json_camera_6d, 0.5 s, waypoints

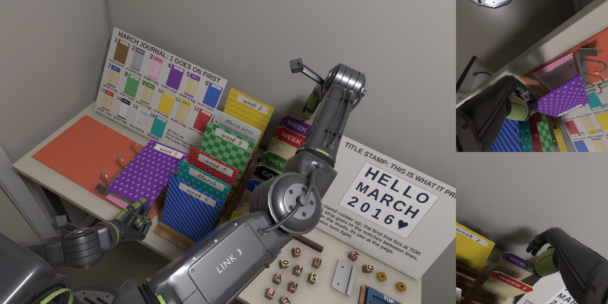R 215 -104 812, -25 56 79, 44 -66 61, 16, tips 15 31 124, 23 62 125, 7 62 125, -10 40 66, -21 39 60. L -228 138 809, 44 -64 64, 2 -70 -72, 0, tips 15 -41 124, 24 -51 126, 6 -52 125, -10 -43 56, -22 -42 51. Base. Camera 824, 19 -61 -77
{"right": {"position": [0.215, -0.104, 0.812], "rotation": [-0.860, -0.504, 0.079, 0.443, -0.660, 0.607], "gripper": 0.016, "thumb": [0.015, 0.031, 0.124], "index": [0.023, 0.062, 0.125], "middle": [0.007, 0.062, 0.125], "ring": [-0.010, 0.040, 0.066], "little": [-0.021, 0.039, 0.060]}, "left": {"position": [-0.228, 0.138, 0.809], "rotation": [-0.900, -0.324, 0.292, 0.020, -0.699, -0.715], "gripper": 0.000, "thumb": [0.015, -0.041, 0.124], "index": [0.024, -0.051, 0.126], "middle": [0.006, -0.052, 0.125], "ring": [-0.010, -0.043, 0.056], "little": [-0.022, -0.042, 0.051]}, "base": [0.000, 0.000, 0.000]}

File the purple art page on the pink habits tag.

{"right": {"position": [0.214, -0.102, 0.815], "rotation": [-0.859, -0.505, 0.080, 0.445, -0.661, 0.604], "gripper": 0.016, "thumb": [0.015, 0.030, 0.124], "index": [0.023, 0.062, 0.125], "middle": [0.007, 0.062, 0.125], "ring": [-0.010, 0.040, 0.066], "little": [-0.021, 0.040, 0.058]}, "left": {"position": [-0.228, 0.140, 0.810], "rotation": [-0.900, -0.325, 0.292, 0.019, -0.697, -0.716], "gripper": 0.000, "thumb": [0.020, -0.075, 0.104], "index": [0.018, -0.032, 0.116], "middle": [0.005, -0.035, 0.115], "ring": [-0.010, -0.043, 0.056], "little": [-0.021, -0.040, 0.052]}, "base": [0.000, 0.000, 0.000]}
